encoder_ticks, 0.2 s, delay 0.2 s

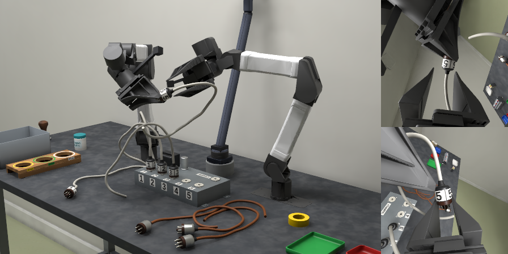R joints 34 15 67 52 50 108, 359 74 345, 9 85 -53, 80 25 54, 31. L joints 70 -21 106 31 171 87, 311 80 367, 98 20 -7, -15 45 -88, 47. Camera 1539 1267 692, -71 -65 -25, -67 74 -2
2436,2214,2808,2642,2612,3282,31,2844,1805,3259,2396,3990,3042,47

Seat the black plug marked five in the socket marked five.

2436,2214,2808,2642,2612,3282,21,2844,1810,3254,2414,3993,3064,44
